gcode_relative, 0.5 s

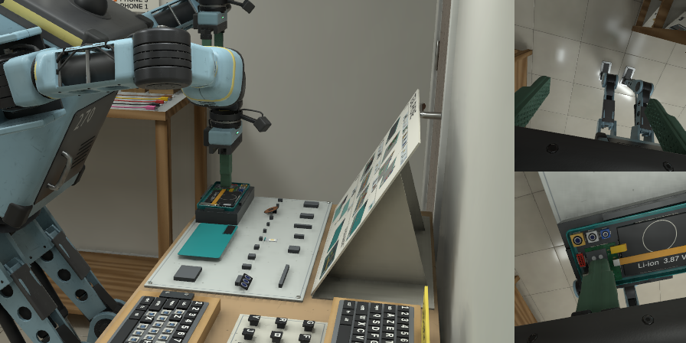R 423 -59 899, 0 0 -100, -2 -100 0, 0. L 329 231 1104, 0 0 -100, 0 -100 0, 110. Base. Camera 756 -1616 1405, -16 94 -29, 98 17 1

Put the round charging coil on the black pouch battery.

T1 G91 G1 X72.5 Y-41.8 Z8.3 A-2.2 B-15.9 C4.5 S43.1
